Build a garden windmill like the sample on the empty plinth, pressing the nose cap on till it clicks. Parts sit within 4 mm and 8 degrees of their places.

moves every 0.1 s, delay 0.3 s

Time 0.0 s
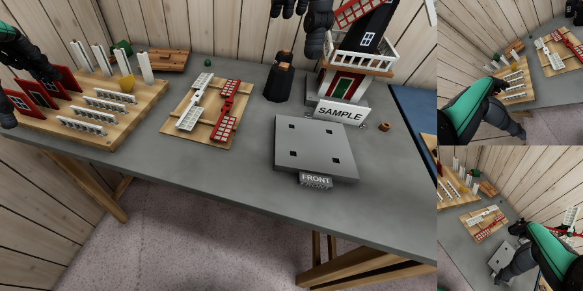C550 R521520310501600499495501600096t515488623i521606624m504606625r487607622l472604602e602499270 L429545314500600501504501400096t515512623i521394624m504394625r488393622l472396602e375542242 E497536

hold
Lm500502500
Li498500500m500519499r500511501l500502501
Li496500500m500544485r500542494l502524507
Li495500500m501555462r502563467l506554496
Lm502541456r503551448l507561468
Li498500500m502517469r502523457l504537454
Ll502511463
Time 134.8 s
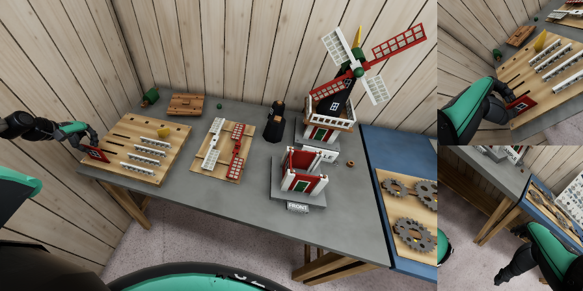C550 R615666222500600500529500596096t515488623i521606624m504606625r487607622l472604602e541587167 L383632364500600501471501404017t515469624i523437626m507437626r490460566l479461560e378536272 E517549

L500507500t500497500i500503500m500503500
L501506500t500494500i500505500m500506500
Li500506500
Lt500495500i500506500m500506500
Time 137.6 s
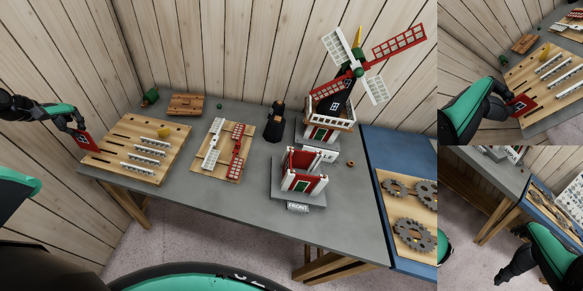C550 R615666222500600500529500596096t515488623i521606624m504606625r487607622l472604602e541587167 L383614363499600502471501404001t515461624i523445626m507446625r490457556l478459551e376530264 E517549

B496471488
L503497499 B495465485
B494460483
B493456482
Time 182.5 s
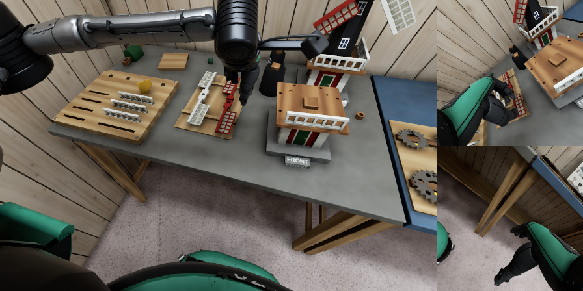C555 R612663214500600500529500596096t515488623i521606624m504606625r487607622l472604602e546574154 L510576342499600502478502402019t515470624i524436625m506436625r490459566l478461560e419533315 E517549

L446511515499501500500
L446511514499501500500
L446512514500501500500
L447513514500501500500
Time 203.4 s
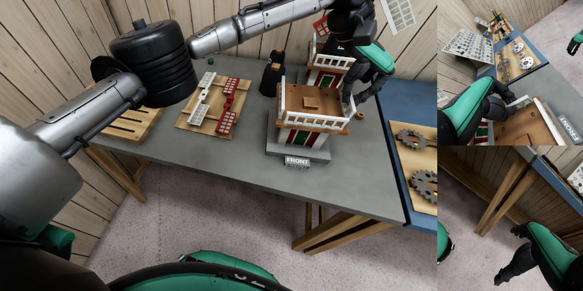C555 R612663214500600500529500596096t515488623i521606624m504606625r487607622l472604602e546574154 L576578340500600496401501516004t514464625i524445626m506444626r490457556l478458551e477539313 E517549

L500502500
L500503500
L500504500e500498501
L500505500
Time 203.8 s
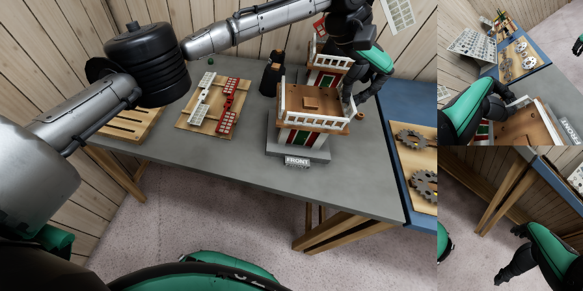C555 R612663214500600500529500596096t515488623i521606624m504606625r487607622l472604602e546574154 L576578340503600497401503512004t514464625i524445626m506444626r490457556l478458551e475540314 E517549

L500504500
L500503500
hold
hold
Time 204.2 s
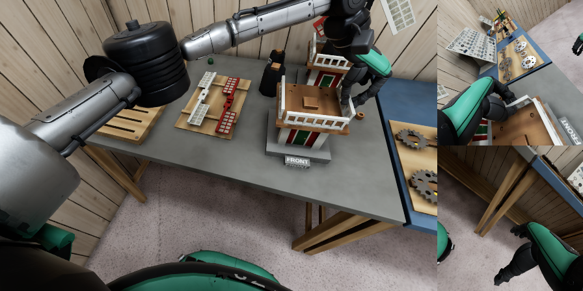C555 R612663214500600500529500596096t515488623i521606624m504606625r487607622l472604602e546574154 L576579340502600497401503512004t514464625i524445626m506444626r490457556l478458551e474540314 E517549

hold
L500501500
L500503500t502493498i500503499m500503498
Lt501498499i500501499m500501499
Lt500501500i500499500m500499500
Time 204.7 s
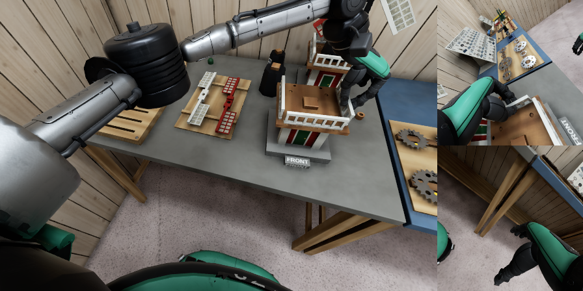C555 R612663214500600500529500596096t515488623i521606624m504606625r487607622l472604602e546574154 L576580340503600497401503512004t514464625i524445626m506444626r490457556l478458551e474540314 E517549

Lt500501500i499499500m500499500
Lt500502500i499498500m500498500
Lt500502500i500497500m500497500
Lt500505500i500493500m500494500r500501501l500501501
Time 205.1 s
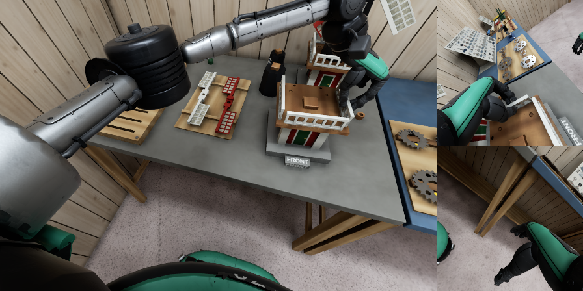C555 R612663214500600500529500596096t515488623i521606624m504606625r487607622l472604602e546574154 L576581340503600497401503512006t514465625i524444626m506443626r490457556l478458551e474541314 E517549

Lt500505500i500492500m500494500r500501502
Lt501504500i500495500r500502506l500501504
Lr500501504l501503505
Lt501500500r500503504l501502506
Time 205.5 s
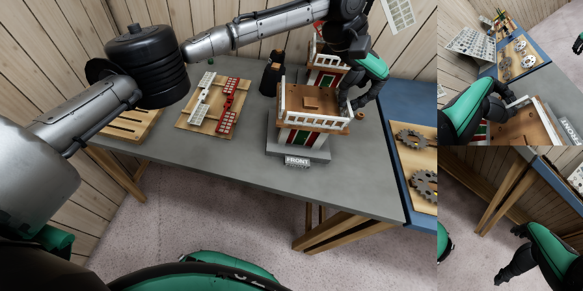C555 R612663214500600500529500596096t515488623i521606624m504606625r487607622l472604602e546574154 L576581340503600497401503512012t514467625i524441626m506440626r490457556l478458551e474541314 E517549

Lr500502503
L499499500r500501503l500499503
L498490500l500500502
L496481502
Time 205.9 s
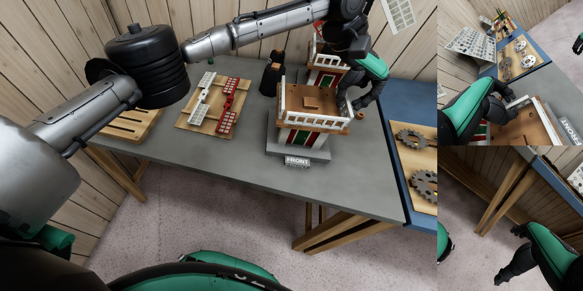C555 R612663214500600500529500596096t515488623i521606624m504606625r487607622l472604602e546574154 L576581340503600497401503512020t515471625i524436626m506435626r490459561l478461555e474541314 E517549

L487478505500498500500r500499501
L475482508500496500500r500499501
L462486512500493500500r500499501
L453490515499490500500r500500501e452497511
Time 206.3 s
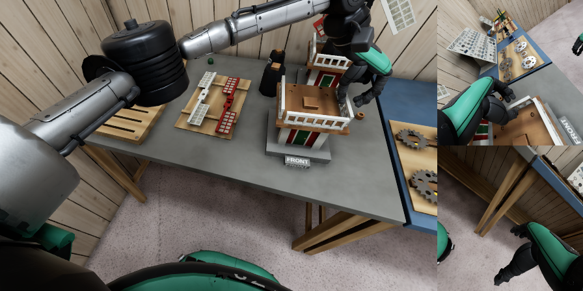C555 R612663214500600500529500596096t515488623i521606624m504606625r487607622l472604602e546574154 L575577340503600497401503512020t515471625i524436626m506435626r490461564l478461559e474539314 E517549

L449494517499488501500e449496508
L448497517500487501500e448498504
L447499516500487501500e449500500
L447499516499487501500e451500496
